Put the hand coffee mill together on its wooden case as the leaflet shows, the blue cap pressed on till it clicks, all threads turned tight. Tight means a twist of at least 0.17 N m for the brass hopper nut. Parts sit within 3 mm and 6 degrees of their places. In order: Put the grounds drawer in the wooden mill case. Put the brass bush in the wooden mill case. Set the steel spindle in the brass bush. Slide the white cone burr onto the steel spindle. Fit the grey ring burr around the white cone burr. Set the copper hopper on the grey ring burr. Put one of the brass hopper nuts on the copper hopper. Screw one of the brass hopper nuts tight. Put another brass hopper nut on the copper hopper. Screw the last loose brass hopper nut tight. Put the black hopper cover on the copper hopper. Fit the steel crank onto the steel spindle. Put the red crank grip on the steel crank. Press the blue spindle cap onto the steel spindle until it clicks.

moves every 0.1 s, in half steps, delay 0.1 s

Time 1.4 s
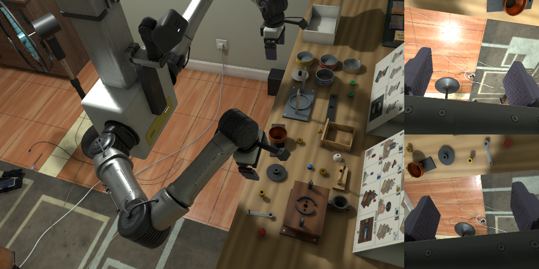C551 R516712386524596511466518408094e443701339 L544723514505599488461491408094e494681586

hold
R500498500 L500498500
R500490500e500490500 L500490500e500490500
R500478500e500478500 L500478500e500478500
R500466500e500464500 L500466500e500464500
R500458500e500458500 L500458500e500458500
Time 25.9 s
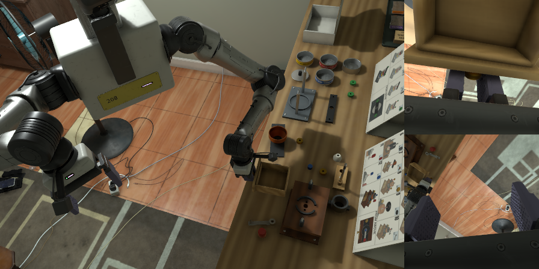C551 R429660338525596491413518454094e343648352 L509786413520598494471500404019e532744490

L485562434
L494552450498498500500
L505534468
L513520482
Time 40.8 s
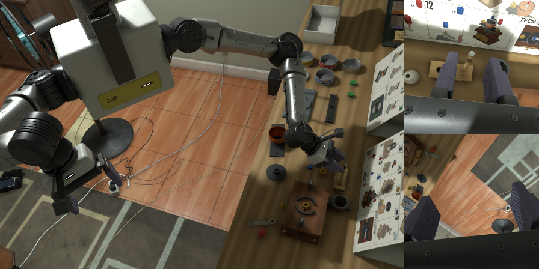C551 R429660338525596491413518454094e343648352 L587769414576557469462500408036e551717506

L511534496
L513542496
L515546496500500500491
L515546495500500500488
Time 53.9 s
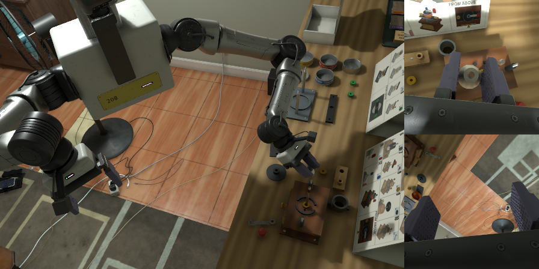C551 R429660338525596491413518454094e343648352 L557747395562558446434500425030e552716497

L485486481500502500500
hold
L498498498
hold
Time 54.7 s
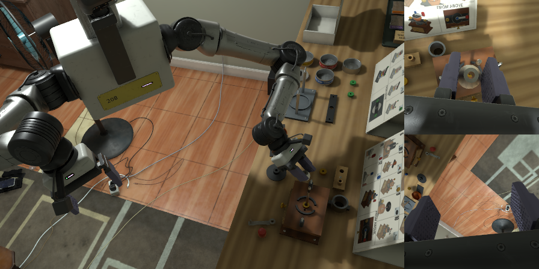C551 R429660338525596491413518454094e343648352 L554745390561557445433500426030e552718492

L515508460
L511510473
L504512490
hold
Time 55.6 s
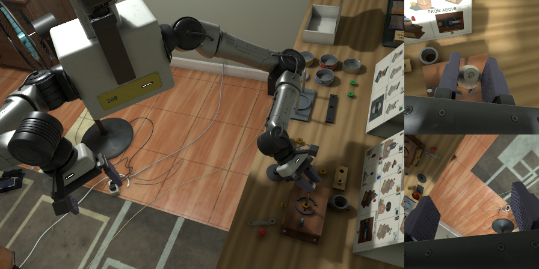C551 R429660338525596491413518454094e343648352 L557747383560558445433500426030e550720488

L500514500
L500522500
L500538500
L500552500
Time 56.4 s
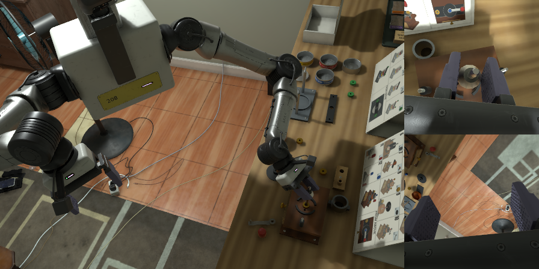C551 R429660338525596491413518454094e343648352 L556764383560558445433500426030e546727488

L498560500
L498558502
L500542502
L500522500
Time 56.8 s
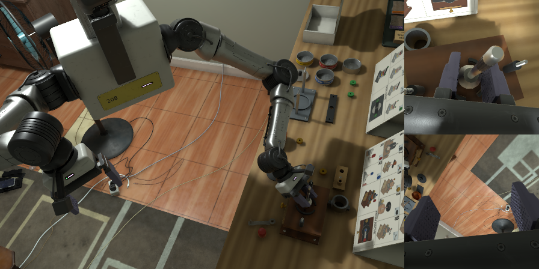C551 R429660338525596491413518454094e343648352 L556776383560558445433500426030e543731487

hold
L500502500
hold
hold
L500502500500500500510
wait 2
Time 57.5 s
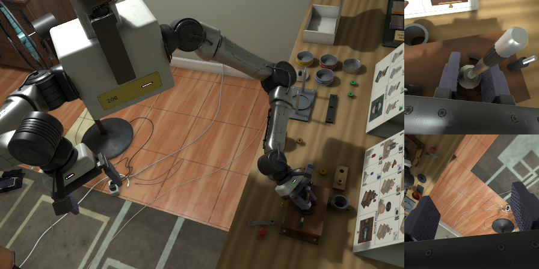C551 R429660338525596491413518454094e343648352 L556777383561557445433500426030e543732487

hold
hold
hold
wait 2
L493492507
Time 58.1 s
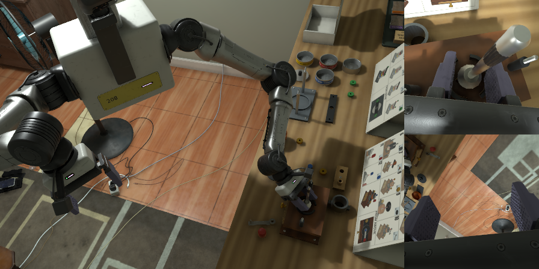C551 R429660338525596491413518454094e343648352 L556777383560558445433500426040e543732487

L483484517
L474472530500500502500
L473464540501498504500
L491456551508494510500
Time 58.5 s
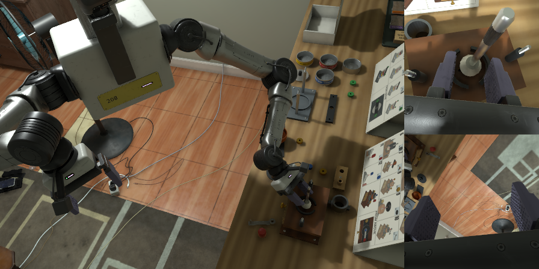C551 R429660338525596491413518454094e343648352 L552772389560559445433499425040e545729492

L516454560515490517500
L543456558519488522500
L558466551520488524500
L567478536520488526500
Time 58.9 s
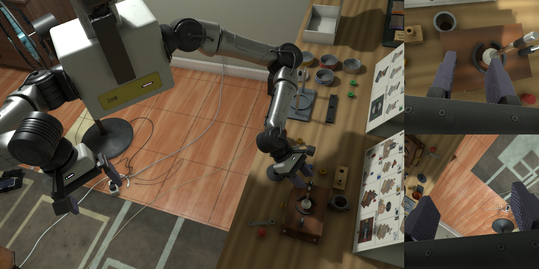C551 R429660338525596491413519454094e343648352 L558764400555572458439499420040e551718499

L570490520520486528540
L572502508520486528540
L567514499520486528540
L560528492518486527540
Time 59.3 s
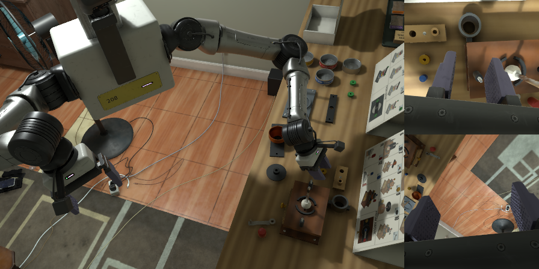C551 R429660338525596491413518454094e343648352 L573764403542587474448500415049e553713496

L551540485516486527533
L542554481515488529500
L535562476515488529500
L527566472516488527500
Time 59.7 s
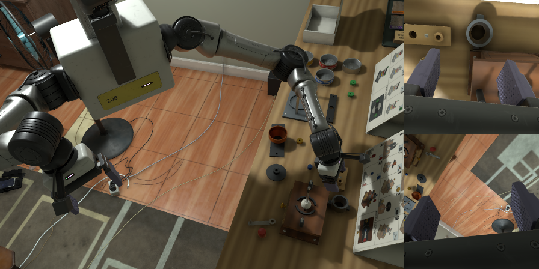C551 R429660338525596491413518454094e343648352 L582774399524596487456499410082e551718484

L521568471514488525500
L517562474511490520500
L512552478507492516500
L509536483504494511500
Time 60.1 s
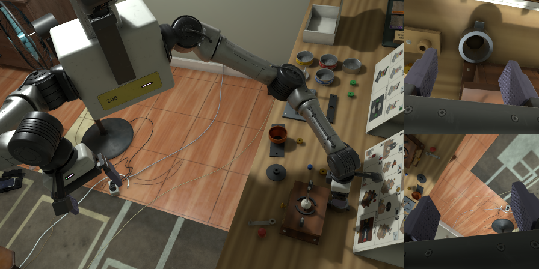C551 R429660338525596491413518454094e343648352 L586787394509600496462500407082e546722467

L506524491
hold
L500504500502500500500
hold
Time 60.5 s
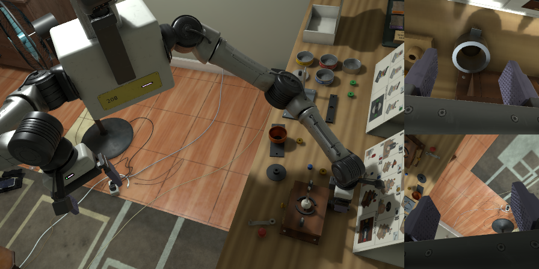C551 R429660338525596491413518454094e343648352 L587790393506600498464500407082e544723462

L500500498500500500500
L500502500500500500493
L502510502
L500520498500500500485
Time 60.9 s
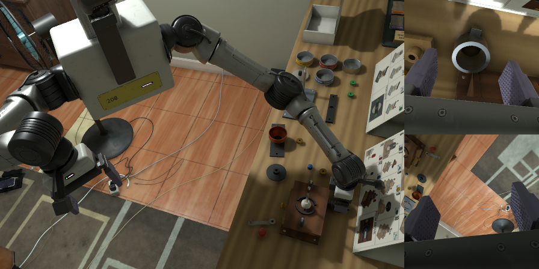C551 R429660338525596491413518454094e343648352 L587791393506600498464500407082e543723461

L500530498
L500534498
L500528500
L500518498
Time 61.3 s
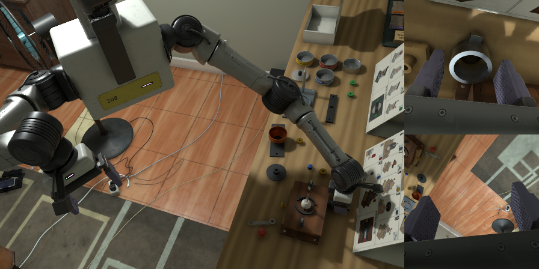C551 R429660338525596491413518454094e343648352 L587797392506600498464500407067e541725458

hold
hold
hold
L502500502500500500460
L500500500500500500460
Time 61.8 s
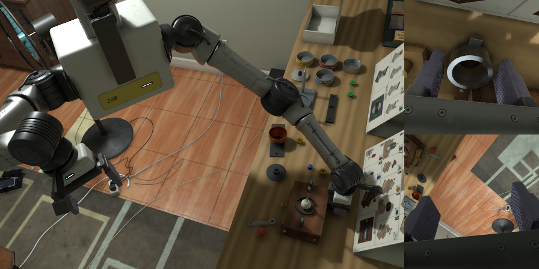C551 R429660338525596491413518454094e343648352 L587798392506600498464500407067e540725457

L500500500500500500460
L500500500500500500460
L500500500500500500460
L500500500500500500490
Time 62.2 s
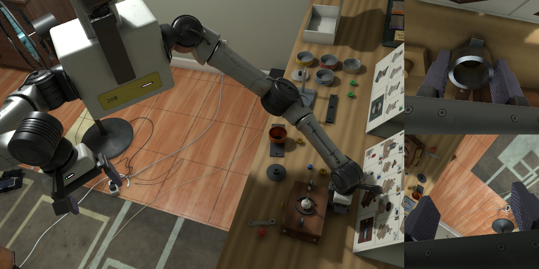C551 R429660338525596491413518454094e343648352 L587798392506600498464500407054e540725457

L500500500500500500490
L500500500500500500490
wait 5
L500486500
L500466500
L502436500
L502410498
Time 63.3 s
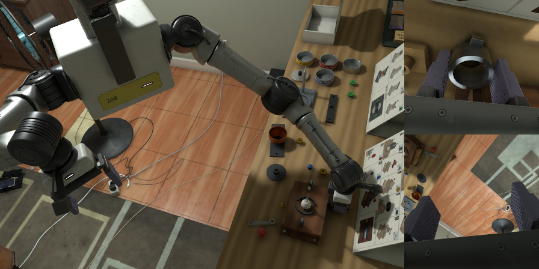C551 R429660338525596491413518454094e343648352 L587794392506600498464500407054e543723461

L500392500
L492388501500498500500
L468398507
L441414514
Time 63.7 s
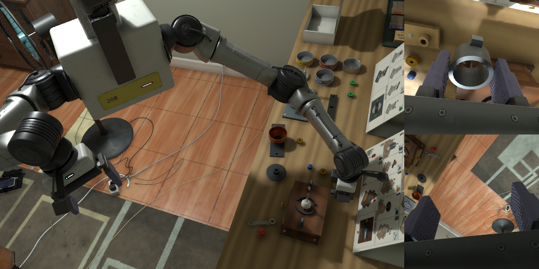C551 R429660338525596491413519454094e343648352 L586773393507600498464500407054e549717469

L413440523
L398464527500498502500
L390484528
L388494527
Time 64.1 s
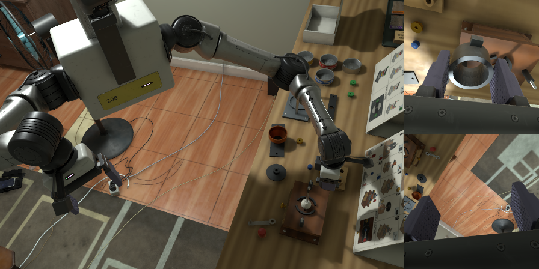C551 R429660338525596492413519454094e343648352 L568762397507600497465500406054e552717480

L388500527
L388506527500498502500
L390518528
L396534527
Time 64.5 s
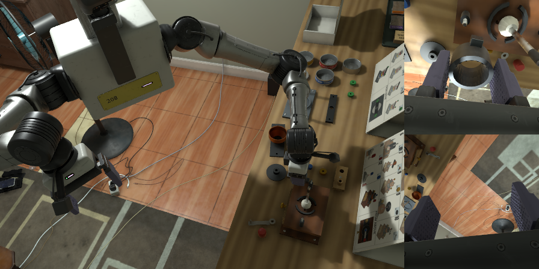C551 R429660338525596492413519454094e343648352 L545762403507600497466500406054e550720486

L419562520
L443586512
L470602507502498500500
L489600502
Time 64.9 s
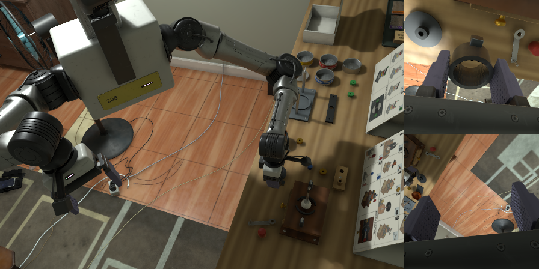C551 R429660338525596491413518454094e343648352 L530777407506600497466500406054e546728487

L500586500
L502568498
L502546500
L500528500
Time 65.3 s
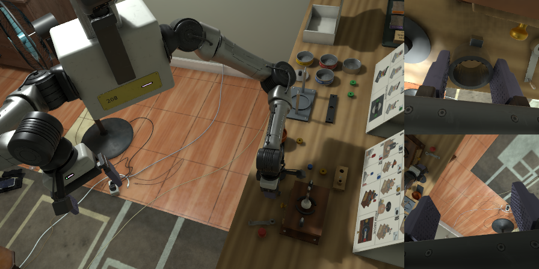C551 R429660338525596491413518454094e343648352 L529794407507600498467500406054e542733486

hold
L502502500
hold
hold
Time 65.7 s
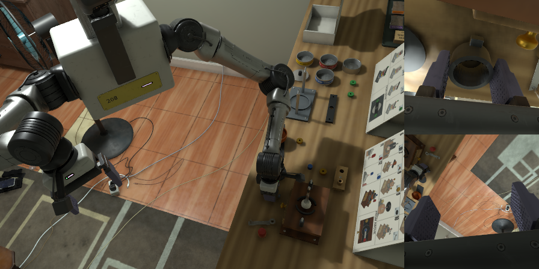C551 R429660338525596491413518454094e343648352 L529797407507600498467500406054e541734486

L500500500
L500504500
L500506498
L500506498
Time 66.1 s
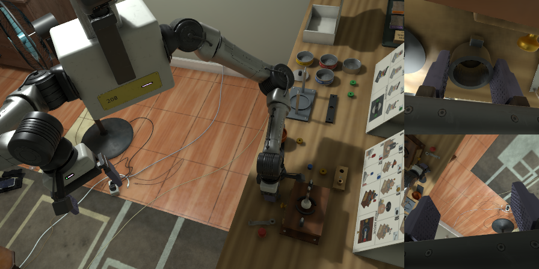C551 R429660338525596491413518454094e343648352 L529798407507600498467500406054e541734486

hold
hold
L500502500500500500510
hold
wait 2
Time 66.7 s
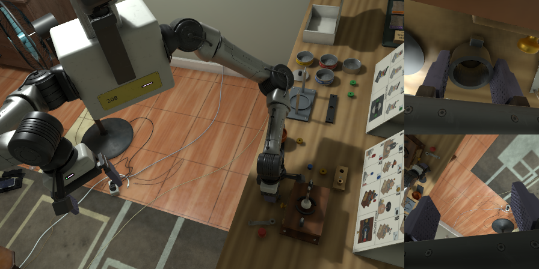C551 R429660338525596491413518454094e343648352 L529798407507600498467500406056e541734486

hold
hold
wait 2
L500486500
L500474502498500498500
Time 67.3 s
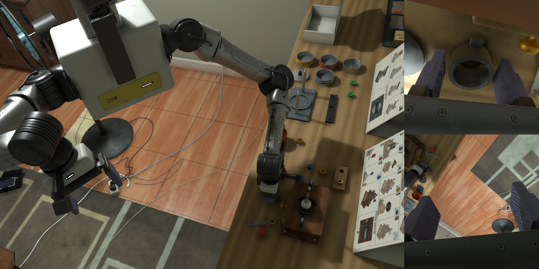C551 R429660338525596491413518454094e343648352 L529797407506600498467500406064e541734486

L500470502492508478500
L499474504483518458500
L496480501477522447500
L498484502473524445518
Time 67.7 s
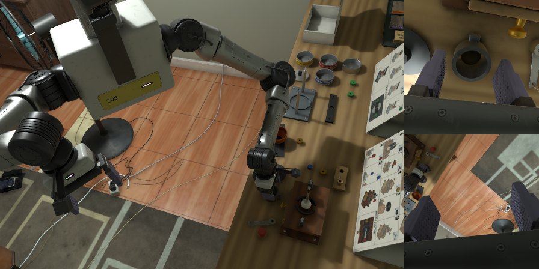C551 R429660338525596491413518454094e343648352 L529792407530594486458500409064e542733489

L498486502473524447500
L496484501472522452500
L496486501475518459500
L496488499477514468500
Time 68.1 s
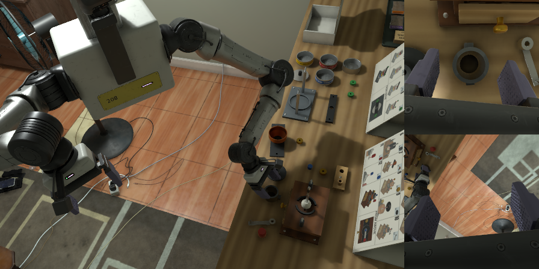C551 R429660338525596492413519454094e343648352 L528789407555575463444500417082e541734494

L496492499484510477500
L496494501490508486500
L498496502
hold
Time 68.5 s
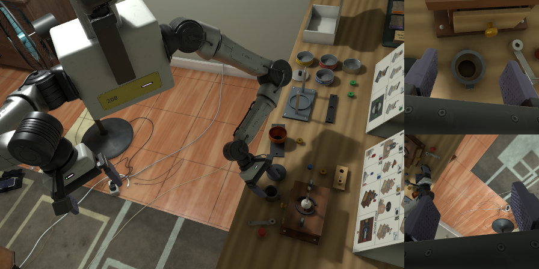C551 R429660338525596491413518454094e343648352 L527787408561564454439500421082e541735496

hold
hold
L505512495500500500493
L510522492500500500485
L514530490
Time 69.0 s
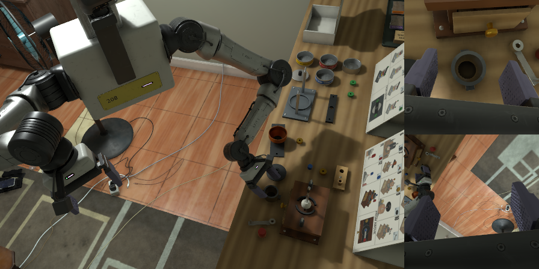C551 R429660338525596491413518454094e343648352 L529790407561564454439500421082e540735495

L514532490
L509528493
L505518495
L502510498
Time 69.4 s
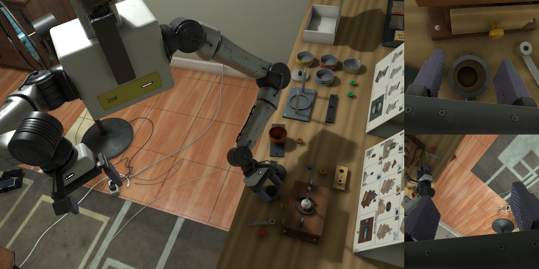C551 R429660338525596491413518454094e343648352 L531795405561564454439500420067e539737494

hold
L500500500
L500498500500500500460
L500498500500500500460
L500500500500500500460
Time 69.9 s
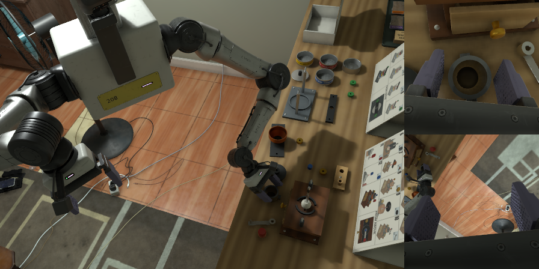C551 R429660338525596491413518454094e343648352 L531795405561564454439500420067e539737494

hold
L500500500500500500460
L500500500500500500460
L500500500500500500490
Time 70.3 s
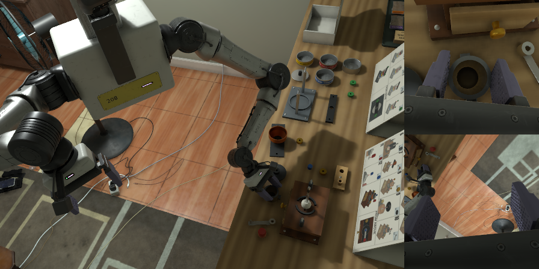C551 R429660338525596491413518454094e343648352 L531795405561564454439500420053e539737494

L500500500500500500490
L500500500500500500490
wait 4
L500484500
L502466498
L512434490
L521410483498498500500
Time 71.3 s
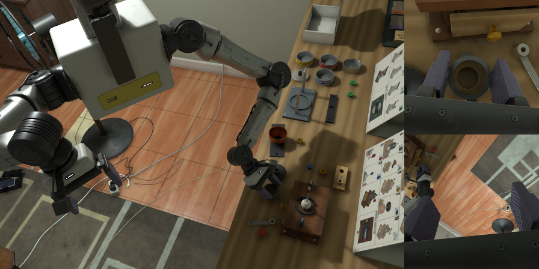C551 R429660338525596492413518454094e343648352 L531789405561565454439500421053e541734494

L526392478
L526390478
L528388477
L529388475
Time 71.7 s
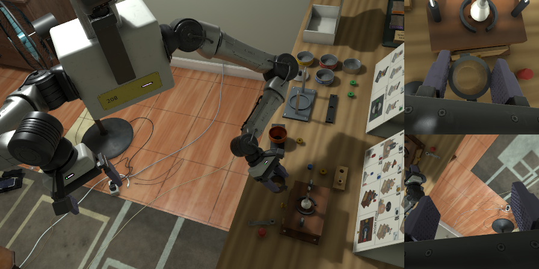C551 R429660338525596491413518454094e343648352 L537767400561564454440500420053e547726493

L533390471
L538396466
L550410458
L560428449
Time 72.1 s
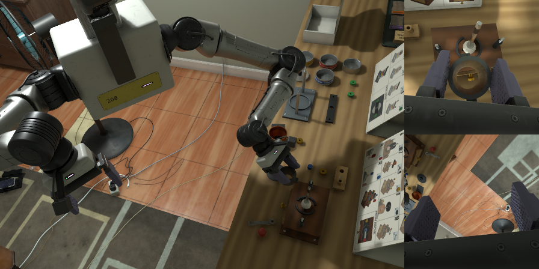C551 R429660338525596491413518454094e343648352 L545746393561564454440500420053e552717489

L560456449
L553480454
L538498470
L523500482
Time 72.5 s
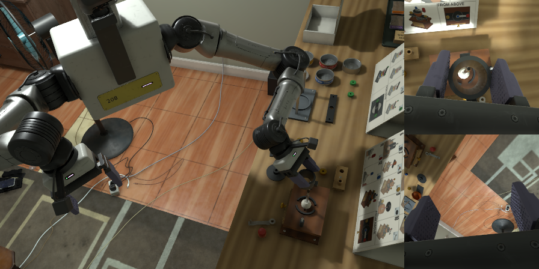C551 R429660338525596491413518454094e343648352 L556740384561564454440500420053e553715483

L510502492
hold
hold
hold
L500512500
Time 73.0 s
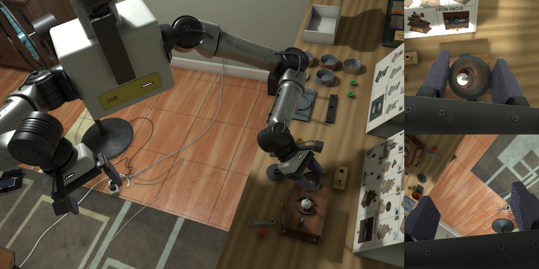C551 R429660338525596491413518454094e343648352 L557741383561564454440500420053e553715483

L500526500
L498550500
L500568500
L500578502
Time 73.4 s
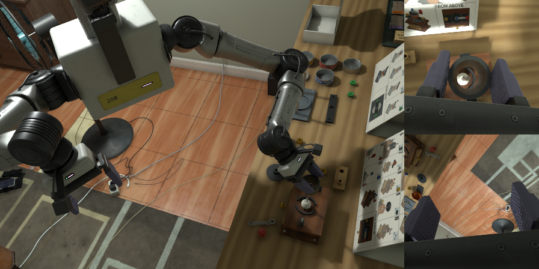C551 R429660338525596491413518454094e343648352 L557750383561564454440500420053e551719483

L500578502
L498572500
L500564500
L500542500
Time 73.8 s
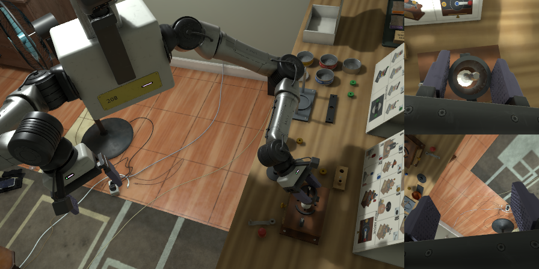C551 R429660338525596491413518454094e343648352 L557764383561564454440500420053e548724483

L500522500
L500506500
hold
hold
